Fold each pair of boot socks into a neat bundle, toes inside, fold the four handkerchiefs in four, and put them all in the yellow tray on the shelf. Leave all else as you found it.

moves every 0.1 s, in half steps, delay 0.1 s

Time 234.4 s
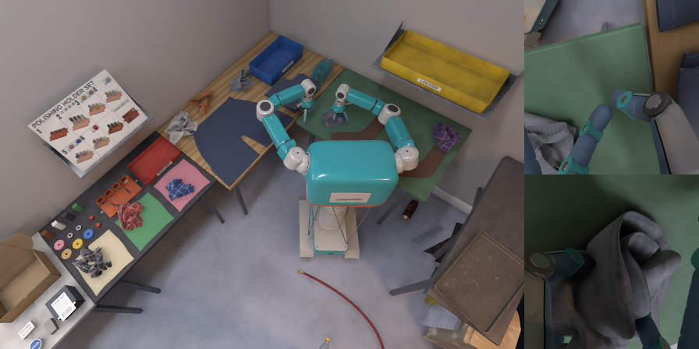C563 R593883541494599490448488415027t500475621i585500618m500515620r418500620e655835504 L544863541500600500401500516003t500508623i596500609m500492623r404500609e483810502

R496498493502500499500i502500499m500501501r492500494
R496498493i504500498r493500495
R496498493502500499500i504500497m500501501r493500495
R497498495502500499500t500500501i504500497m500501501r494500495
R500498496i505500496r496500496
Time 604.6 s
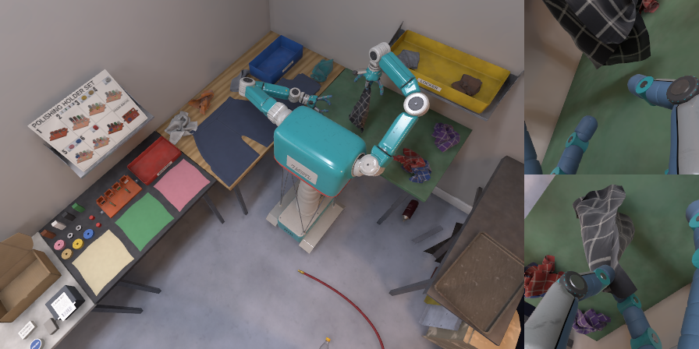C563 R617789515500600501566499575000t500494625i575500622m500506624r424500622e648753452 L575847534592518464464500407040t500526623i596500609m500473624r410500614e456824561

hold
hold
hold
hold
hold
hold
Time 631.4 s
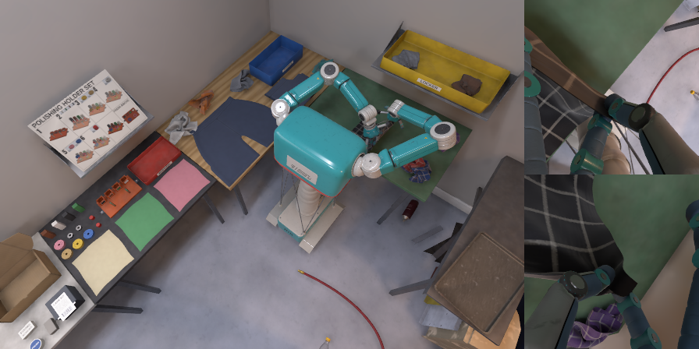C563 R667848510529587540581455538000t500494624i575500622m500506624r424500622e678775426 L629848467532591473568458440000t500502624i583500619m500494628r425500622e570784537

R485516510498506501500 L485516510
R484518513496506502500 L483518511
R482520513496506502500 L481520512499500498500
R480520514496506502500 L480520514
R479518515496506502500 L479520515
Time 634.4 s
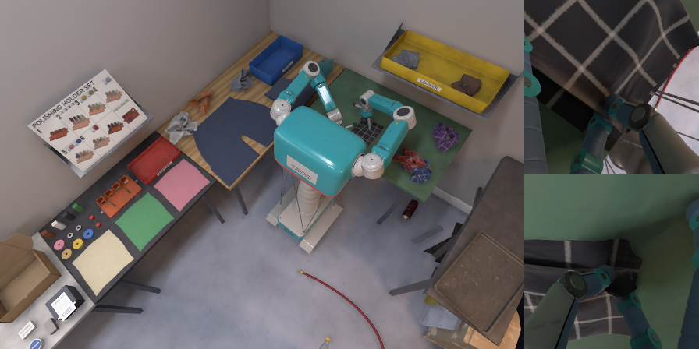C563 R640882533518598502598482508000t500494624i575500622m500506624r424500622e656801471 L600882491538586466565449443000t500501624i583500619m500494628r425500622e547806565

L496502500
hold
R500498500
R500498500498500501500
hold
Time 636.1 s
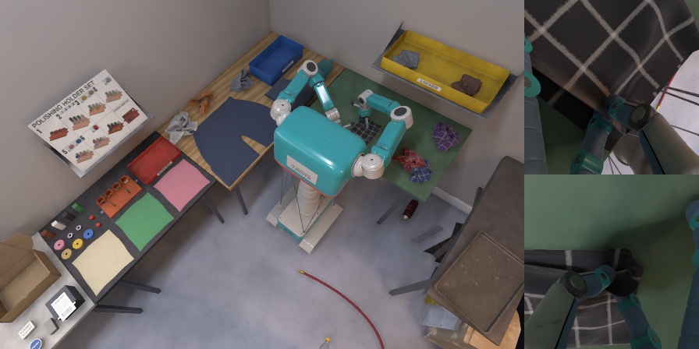C563 R637883535517598501598482506000t500494624i575500622m500506624r424500622e654802472 L597882493537587467565450443000t500502624i583500619m500494628r425500622e545805567

R498498501t500491498i512500493m500508498r488500494 L497492499t500515499i511500491m500491496r484500490e500490500
R498498501t500486499i516500489m500513499r485500491 L497494499t500520500m500481497r485500491
Rt500486500i513500491m500515501r489500492 L496494502t500520500i508500494m500477497r489500492
R499496498t500493500i510500493m500509501 L498492501t500511500m500486498r492500494
R497494499500498500500r497500497 L497492499t500504500i506500495m500495499
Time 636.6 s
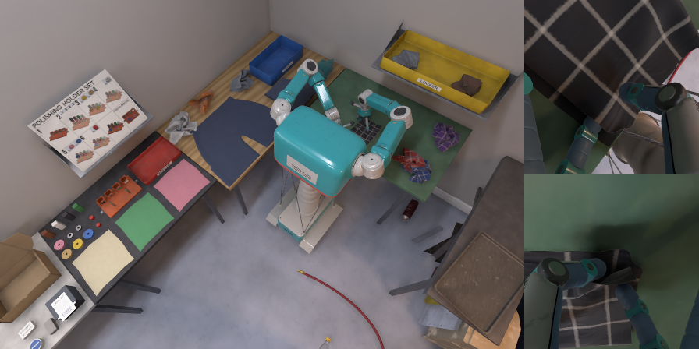C563 R637883535517598501598482506020t500482623i592500612m500516622r409500613e653802472 L597881493537587467565451443026t500520623i591500613m500481624r409500612e545803567

Rr496500497 L497492499i503500497
L498492501498498501500t500499500m500501500
Rr497500498 L498492501
R500498500r497500497 L497494499500500500500
Rr497500497
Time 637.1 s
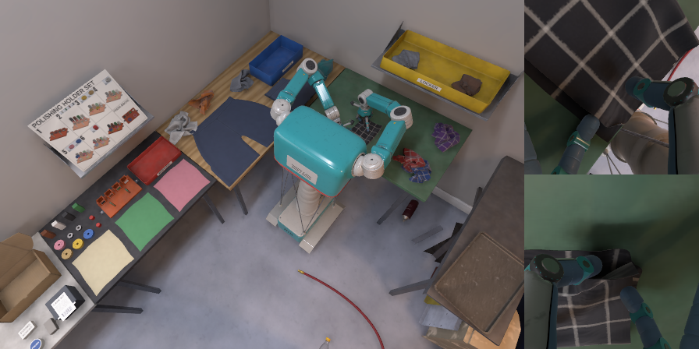C563 R637882535517598501598483507026t500480623i596500609m500520623r407500611e653802472 L596879493537587467566450444034t500524623i596500609m500476623r403500608e544802567

hold
hold
R497490499 L498494501
R497484499 L495488503
R496472500 L490478507
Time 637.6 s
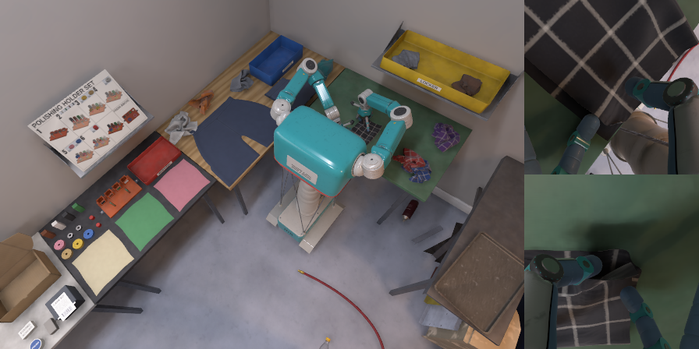C563 R637882535517598501598483507026t500480623i596500609m500520623r404500608e653802473 L596879493537587467566450443034t500524623i596500608m500476623r403500608e544802567

R496464500 L486472512501500497500
R493458499500492500500 L480464519
R489458496500482500500 L474458524
R486460489500476500500 L471456528e456448511
R483464484500476500500 L471460530
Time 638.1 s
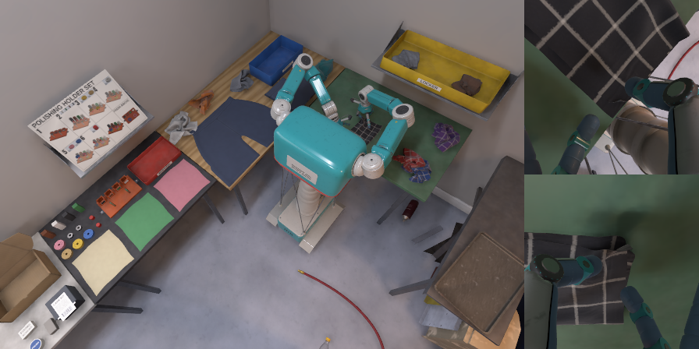C563 R635873535517599502598483513026t500480623i596500609m500520623r404500608e654797471 L592871498538586467565450443034t500524623i596500608m500476623r403500608e537795570

R482472482500478500500 L473466527
R485480483500482500500 L478474522
R487490487500488500500 L484482517
R494494492500494500500 L489488510
R496496496
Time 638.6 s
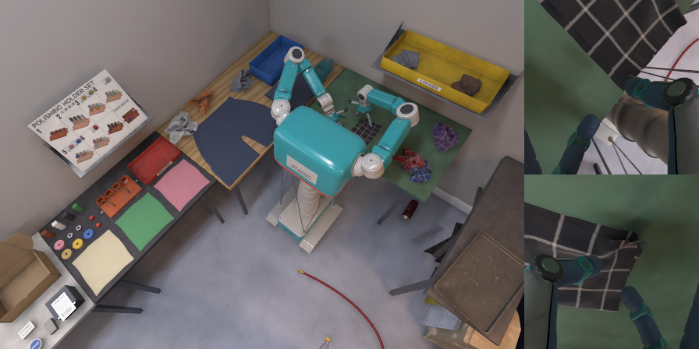C563 R631867532517598506594483531026t500480623i596500609m500520623r404500608e656792469 L586864504538586467565450443034t500524623i596500608m500476623r403500608e525785572

hold
hold
hold
R498498496501498502500t500497500m500503500 L497494504502502499500t500498499m500502499
R498498492499496503500 L494492510501506497500t500494498i498500502m500507498r501500501
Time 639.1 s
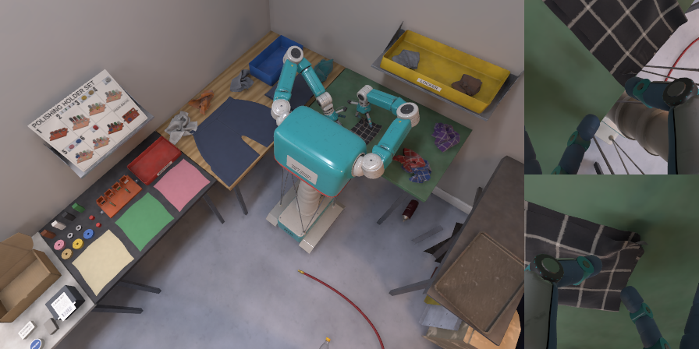C563 R631867531516598506593483532026t500480623i596500609m500520623r404500608e657792468 L585863505538586467565450443034t500524623i596500608m500476623r403500608e524785572

R498496487497494504500 L491488518502512495500t500499500i500500501m500501500r501500500
R495496482496490506500e511496490 L487486527504516494500t500496499i498500501m500506498r501500501
R495498476497488508500e513492487 L482482536506522490500t500500501i501500499m500500501r499500499
R495500471496486509500e520498481 L479478542508526489500t500498499i500500499m500503499r499500499
R494500470496484509500 L476478546507528487500t500501501i503500497m500499502r498500498
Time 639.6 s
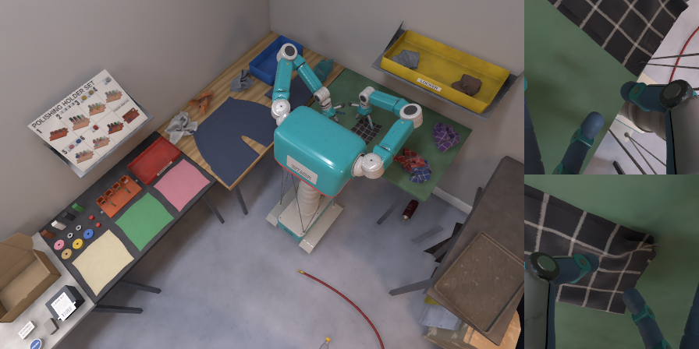C563 R630867527511599505591488540032t500477623i596500609m500523623r404500608e659791466 L582860512539585465552448433025t500519622i594500611m500481622r405500610e516780573

R494500470496482509500 L478478545507530487500t500497499i502500498m500504499r499500499
R495502471494482510500 L478480540507530487500t500502501i503500497m500498501r498500498
R495502476494484510500 L480480539508530485500t500501501i502500498m500499501r497500497
R495502478495486507500 L480482537510528484500m500498501
R495500478498488505500 L479484533512526483500i502500498
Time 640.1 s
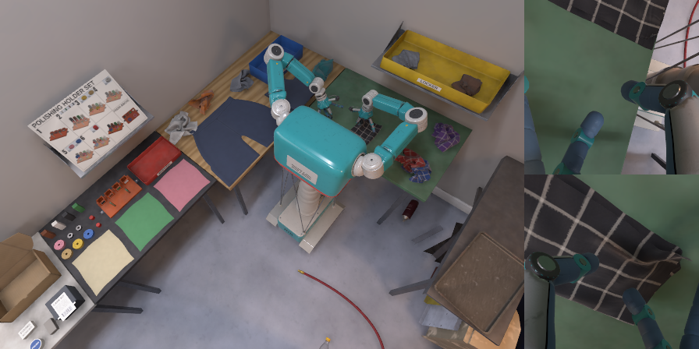C563 R629868520502600501584498554032t500477623i596500609m500523623r404500608e664792461 L577855524540582460526448419026t500520623i592500612m500481623r406500610e498780574

R495502478499490503500 L480486530514524479500i504500496
R495504478500492500500 L480486530518522478500
R495506480500494500500 L480486530518522478500
R495506480500494500500 L481486530518522478500
R497506481500494500500 L482486527515522477500
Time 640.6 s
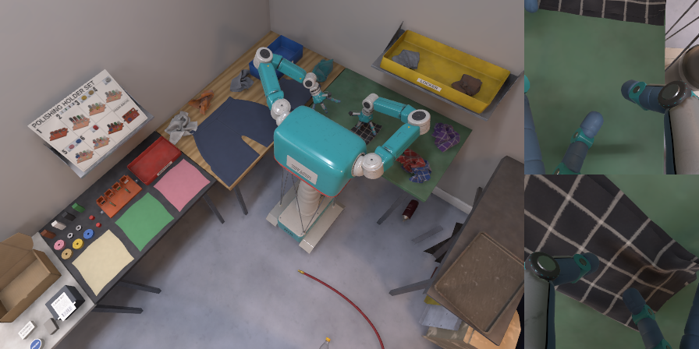C563 R628870515500600500580500560032t500477623i596500609m500523623r404500608e667793458 L572852532547580462501457410026t500520623i592500612m500481623r406500610e483783572

R497508481500494500500 L481486525515520477500
R495508482500492500500 L482488527517520476500
R495508482500492500500 L483488524518522478500
R496510484500494500500 L483490524518522478500
R497512486500494500500 L484490522517520476500
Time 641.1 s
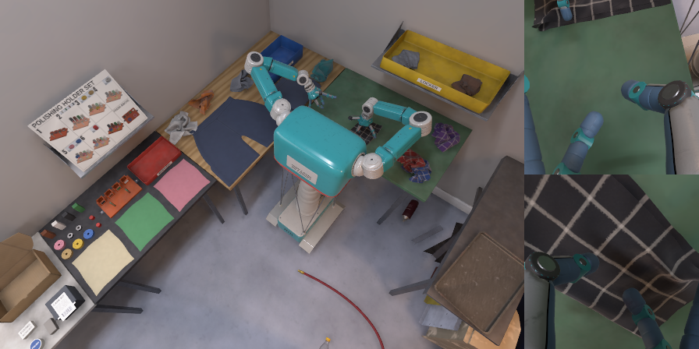C563 R627873510500600500575500566032t500477623i596500609m500523623r404500608e669794456 L568849540558573464473476407026t500520623i592500612m500481623r406500610e470786568

R496510488500492500500 L485492519515520477500
R496510488500492500500 L486492516516520478500
R497510490 L488494515513518482500
R499508494500496500500 L490496512511514486500
R500504496 L494496505508510489500
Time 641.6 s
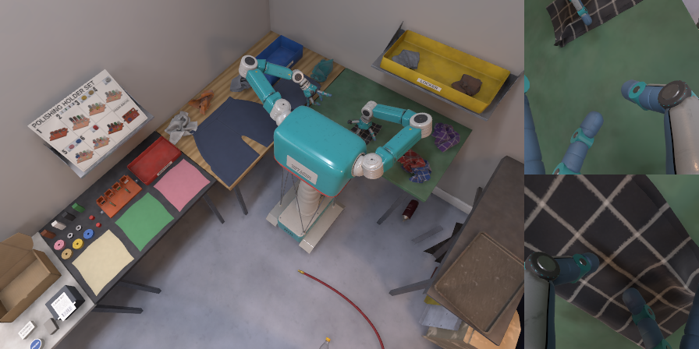C563 R626876507500600500572500570032t500477623i596500609m500523623r404500608e670796456 L565847544565567463456494411026t500520623i592500612m500481623r406500610e462788564

L496496502505506493500
R499500498
hold
R499498498
hold
R499498498
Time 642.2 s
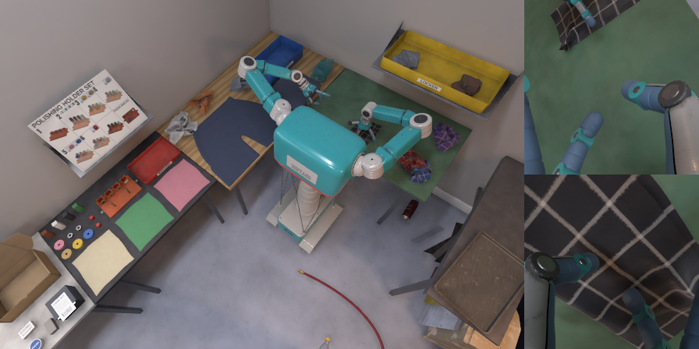C563 R626877507500600500571500571032t500477623i596500609m500523623r404500608e670796455 L564847545567565463451500413026t500520623i592500612m500481623r406500610e460788563

R499510498
R499522498
R497528499
R497526499e494514510
R499514498
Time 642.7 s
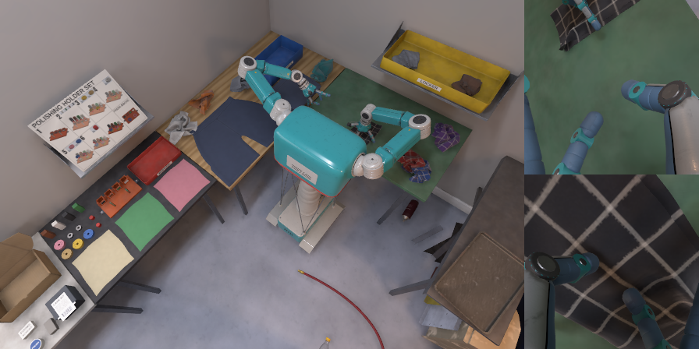C563 R626882507500600500571500571032t500477623i596500609m500523623r404500608e670799456 L564847545567565463451500413026t500520623i592500612m500481623r406500610e460788563

hold
R499496498500500500500
hold
R498498501
R500500500
R499502498
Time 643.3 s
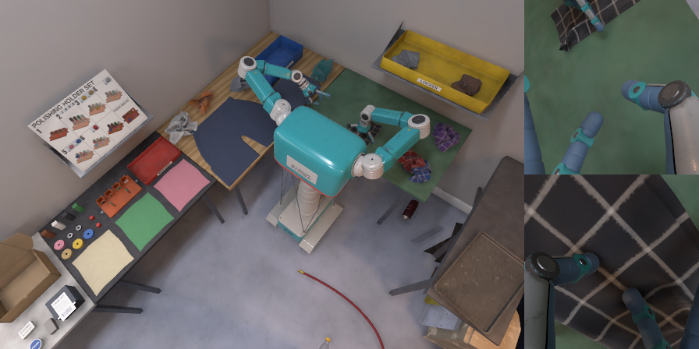C563 R626884506500600500571500571032t500477623i596500609m500523623r404500608e669800457 L564847545567565463451500413026t500520623i592500612m500481623r406500610e460788563

R499504498
R499504498
R499506498t500500501
Rt500501500m500497500
R499504498t500505498i498500501m500492497r503500503
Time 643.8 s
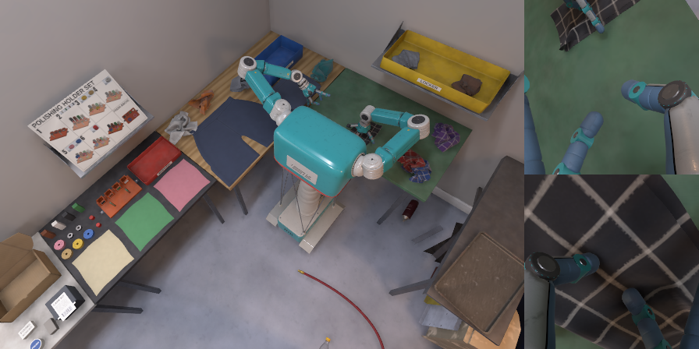C563 R626885507500600500571500571031t500478623i596500609m500522622r404500608e669800457 L564847545567565463451500413026t500520623i592500612m500481623r406500610e460788563

Rt500508497i495500504m500488495r505500504
Rt500506498i493500505m500492497r505500504
Rt500501500i495500504m500498500r505500504
Rt500491504i508500493m500510505r496500496
Rt500490504m500510504r495500496
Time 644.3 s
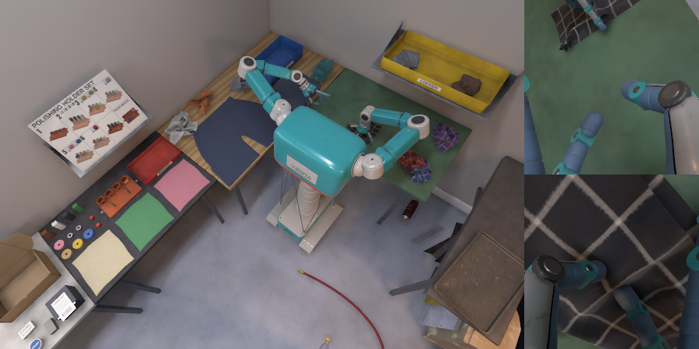C563 R626885506500600500571500571015t500485620i587500616m500513620r409500613e669801457 L564847545567565463451500413026t500520623i592500612m500481623r406500610e460788563

Rt500491504i508500493m500506503
Rt500501502m500499502
hold
Rt500503501m500497501
Rt500504500m500496500
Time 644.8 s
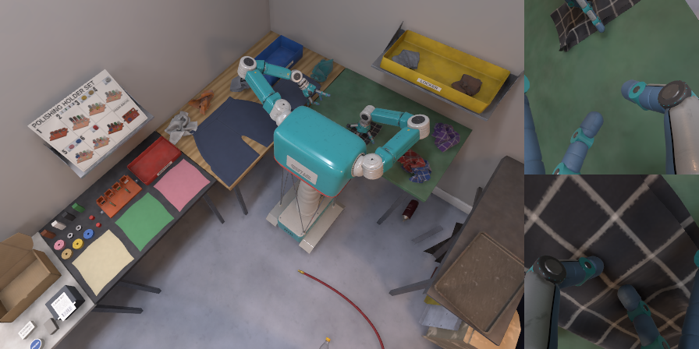C563 R626884507500600500571500571021t500482623i593500612m500517623r404500609e669800457 L564847545567565463451500413026t500520623i592500612m500481623r406500610e460788563

R501504497t500504500m500496500
R501502497t500504500m500496500
Rt500504501m500496501
Rt500504501m500496501
R499504498t500505500m500496500
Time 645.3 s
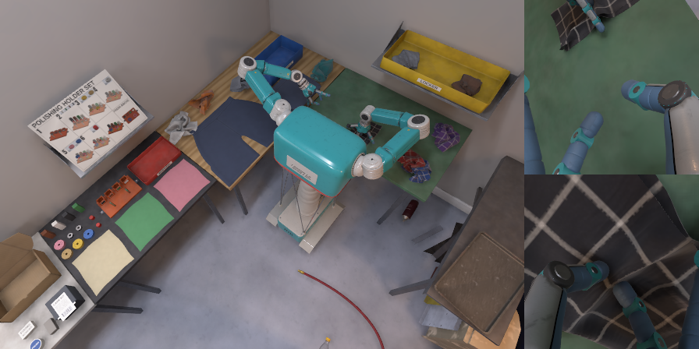C563 R626884506500600500571500571009t500488623i593500612m500511623r404500609e669800457 L564847545567565463451500413026t500520623i592500612m500481623r406500610e460788563

Rt500506500m500495500
Rt500505500m500495500
R502502499t500499500m500495500
Rt500505497m500494497
Rt500511494i501500499m500487492r503500503
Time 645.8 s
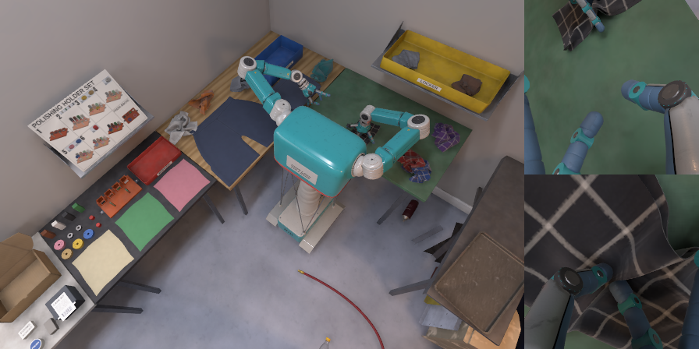C563 R626884507500600500571500571002t500491624i593500612m500506624r404500609e669800457 L564847545567565463451500413026t500520623i592500612m500481623r406500610e460788563

Rt500517491i499500501m500481487r505500504
Ri496500503m500480486r505500504
Ri496500503r505500504
Rt500516490i496500503r505500504
Ri495500503r505500504
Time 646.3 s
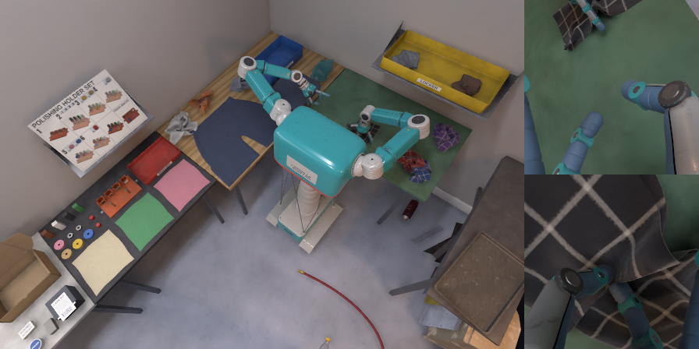C563 R626884507500600500571500571000t500493624i588500615m500506623r410500613e669800457 L564847545567565463451500413026t500520623i592500612m500481623r406500610e460788563

Rr506500504
Ri497500502r504500503
R499504498i496500502
Rr502500501
Rr501500500
Ri497500502
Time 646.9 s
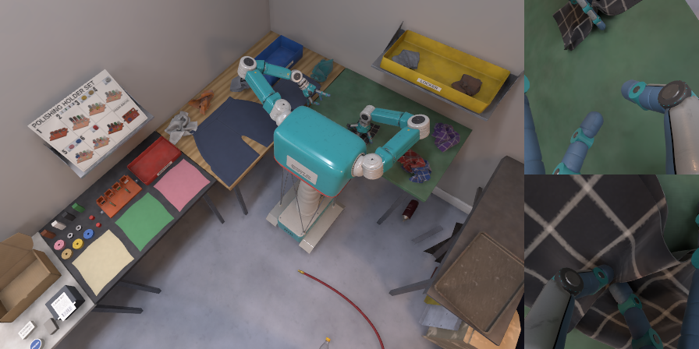C563 R626884507500600500571500571000t500493624i581500619m500506623r416500618e669800457 L564847545567565463451500413026t500520623i592500612m500481623r406500610e460788563

Ri496500502r502500501
R499502498i497500501r505500502
Ri499500500r505500503
Ri499500500r504500502
Ri498500501r504500502
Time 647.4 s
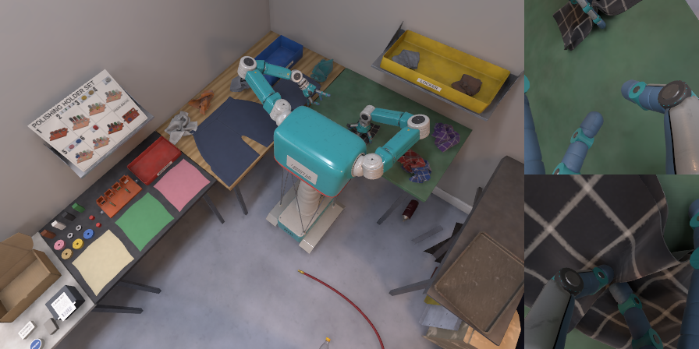C563 R626884507500600500571500571000t500493624i577500621m500506623r421500620e669800457 L564847545567565463451500413026t500520623i592500612m500481623r406500610e460788563

R499504498r502500501
Rr502500501
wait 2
R500498500
R499496498t500515491
R499490498
R499482498
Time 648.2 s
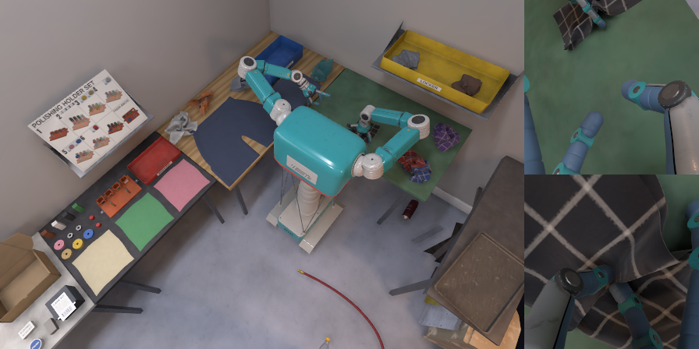C563 R626884507500600500571500571000t500493624i575500622m500506623r424500622e669800457 L564847545567565463451500413026t500520623i592500612m500481623r406500610e460788563

R500474500
R500468500
R500466500
R499466498
R499466498
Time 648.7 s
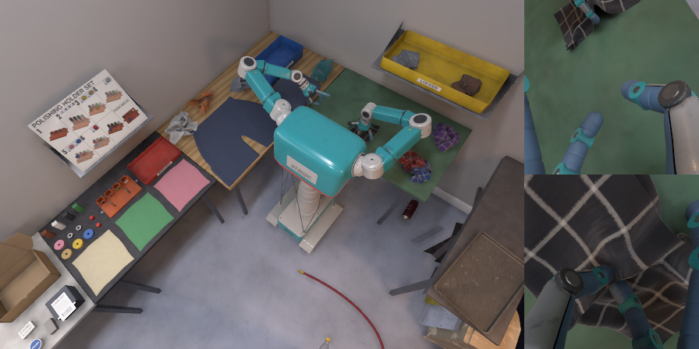C563 R626879507500600500571500571000t500493624i575500622m500506623r424500622e670797456 L564847545567565463451500413026t500520623i592500612m500481623r406500610e460788563

R500466500
R500466500
R499466498
R499466498
R500466500
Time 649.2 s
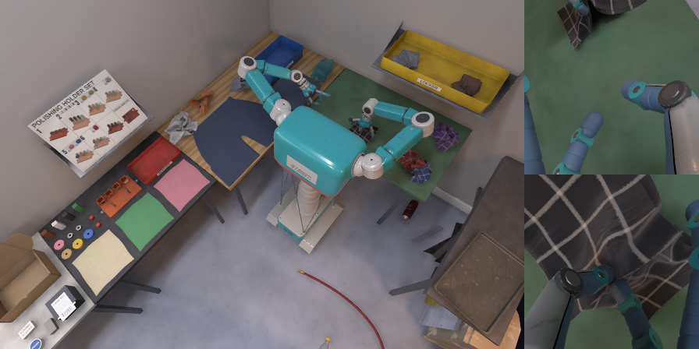C563 R626870507500600500571500571000t500493624i575500622m500506623r424500622e670792454 L564847545567565463451500413026t500520623i592500612m500481623r406500610e460788563

R500466500
R499466498
R499466498
R498466501e493476499
R500466500e496476496
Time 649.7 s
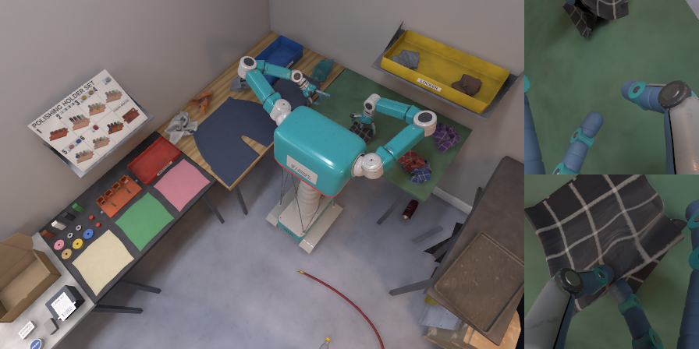C563 R626861506500600500571500571000t500493624i575500622m500506623r424500622e670787452 L564847545567565463451500413026t500520623i592500612m500481623r406500610e460788563

R499466498 L497498499
R499466498
R500466500497500499500
R500466500
R497468499500500500500
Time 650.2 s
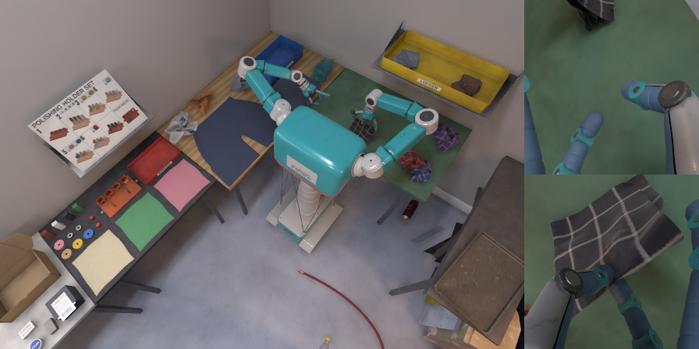C563 R626852506500600500571500571000t500493624i575500622m500506623r424500622e669782451 L564847545567565463451500413026t500520623i592500612m500481623r406500610e460788563

R499472498
R499476498
R500482500
R500490500
R499494498
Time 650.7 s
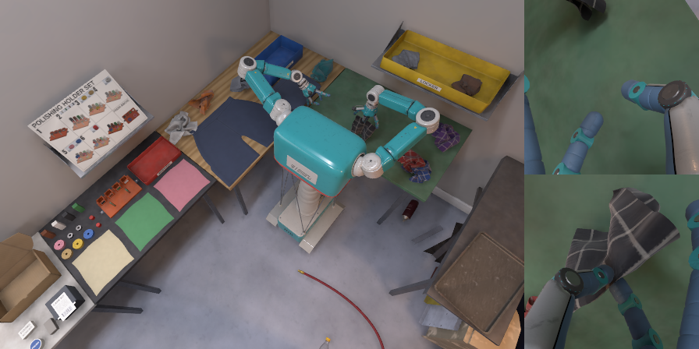C563 R626846506500600499571500571000t500493624i575500622m500506623r424500622e669779450 L564847545567565463451500413026t500520623i592500612m500481623r406500610e460788563

hold
hold
hold
hold
hold
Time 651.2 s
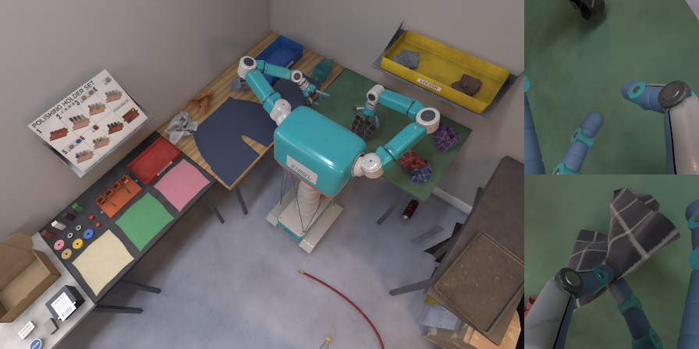C563 R626845506500600500571500571000t500493624i575500622m500506623r424500622e669779450 L564847545567565463451500413026t500520623i592500612m500481623r406500610e460788563

hold
hold
hold
hold
hold
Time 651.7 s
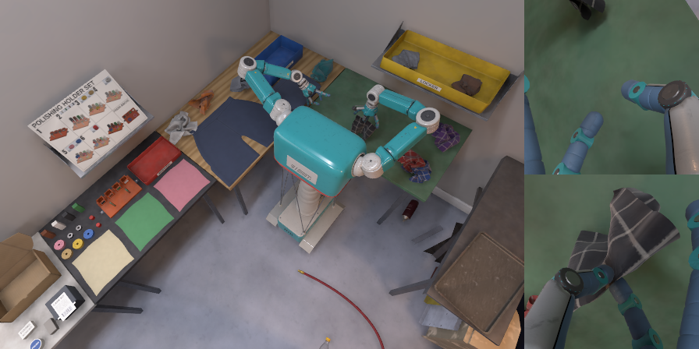C563 R626845506500600499571500571000t500493624i575500622m500506623r424500622e669779450 L564847545567565463451500413026t500520623i592500612m500481623r406500610e460788563

hold
hold
hold
hold
hold
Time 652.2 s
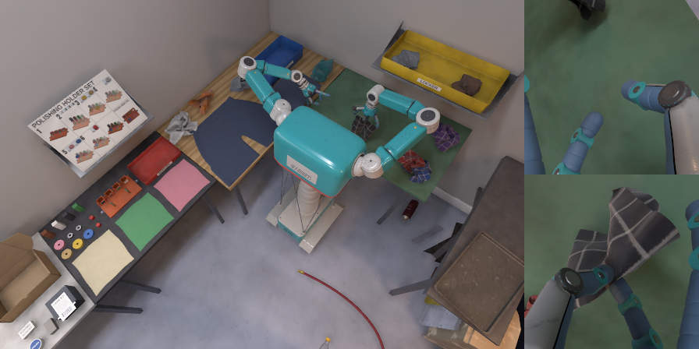C563 R626845506500600499571500571000t500493624i575500622m500506623r424500622e669779450 L564847545567565463451500413026t500520623i592500612m500481623r406500610e460788563

hold
hold
hold
hold
R500496500 L499496498
R498490501e503502501 L499490498e498498501
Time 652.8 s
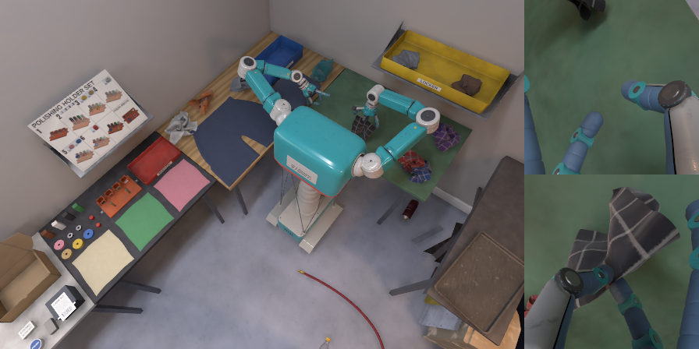C563 R626845506500600499571500571000t500493624i575500622m500506623r424500622e669779450 L564847545567565463451500413026t500520623i592500612m500481623r406500610e460788563

R497478499e505500502 L499478498e496494500
R499466498e504492500 L499466498e496484500
R499458498e504484500 L499458498e495476498
R499448498e504478498 L500448500e495472498
R499448498e502476499 L500450500e495470498
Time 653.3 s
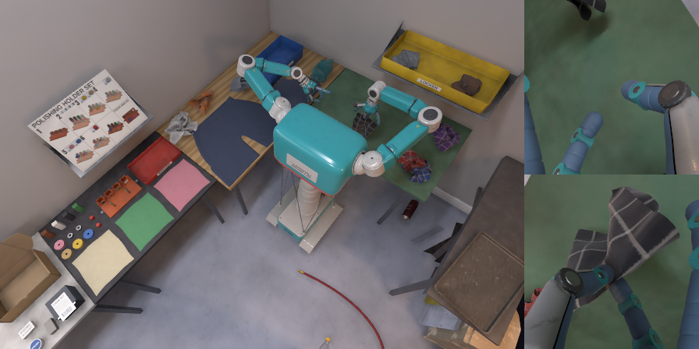C563 R626837506500600499571501571000t500493624i575500622m500506623r424500622e670777450 L564839545567565463451500413026t500520623i592500612m500481623r406500610e459785562

R500458500e502476499 L500458500e497472499
R500464500e501476502 L499464498e497474499
R497464499e501476502 L499464498e497472499
R497464499e500476500 L499462498e496474502
R499460498e500472500 L499458498e497472499
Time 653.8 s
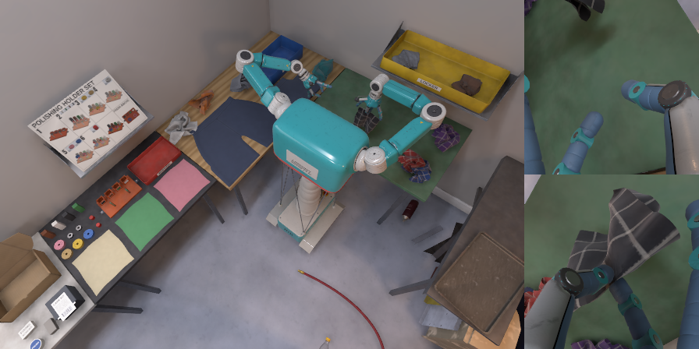C563 R626827507500600499571501571000t500493624i575500622m500506623r424500622e670770449 L564828545566565463451500413026t500520623i592500612m500481623r406500610e458777562

R499462498e500474500 L500462500e497472499
R499470498e501480502 L500470500e498476501
R499466498e501476502 L499468498e498474501
R498460501e500472500 L499462498e496470502
R497458499e501470502 L499458498e497470499
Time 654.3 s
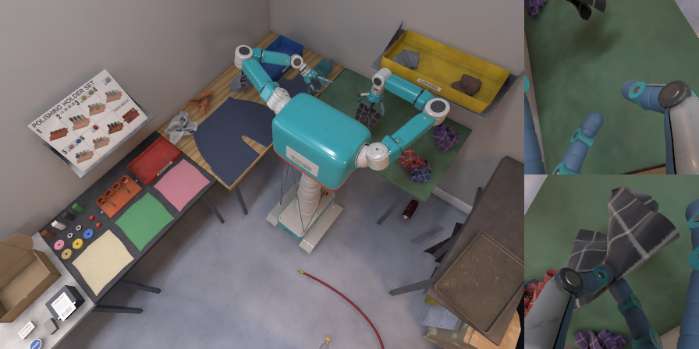C563 R626818507500600499571501571000t500493624i575500622m500506623r424500622e670763449 L564820545566565463451500413026t500520623i592500612m500481623r406500610e458770562

R499460498e500472500 L497460499e497470499
R499464498e502474499 L497464499e497474499
R499464498e503476501 L499462498e497474499
R499460498e501474502 L500460500e498472501
R500460500e501474502 L500460500e498472501
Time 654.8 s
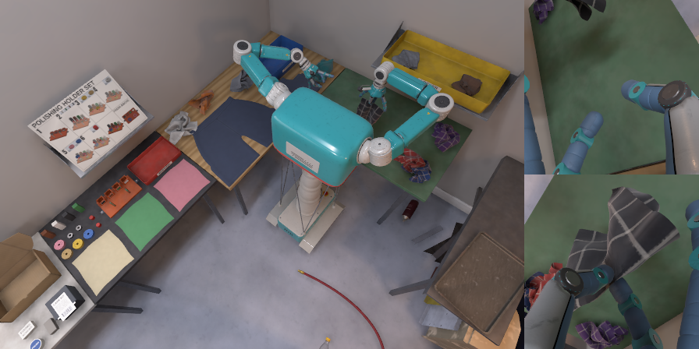C563 R626808506500600499571501571000t500493624i575500622m500506623r424500622e671756450 L564809545566565463451500413026t500520623i592500612m500481623r406500610e457762562

R500460500e501474502 L499462498e498474501
R499462498e501476502 L499462498e496478502
R497466499e501478502 L499466498499498498500e498478501
R497476499e501488502 L499476498e498488501
Re501504502 L499488498500500500500e498504501
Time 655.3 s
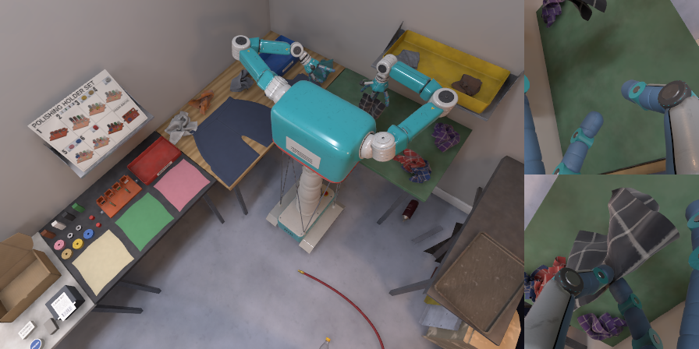C563 R626798507500600499571501571000t500493624i575500622m500506623r424500622e671749450 L564800545567564463452500413026t500520623i592500612m500481623r406500610e457755562

hold
hold
hold
hold
hold
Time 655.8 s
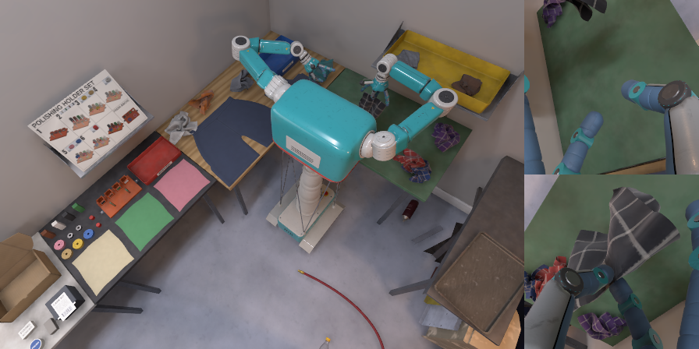C563 R626798507500600499571501571000t500493624i575500622m500506623r424500622e671750450 L564799545567565463451500413026t500520623i592500612m500481623r406500610e457756562

hold
hold
hold
R499496498
hold
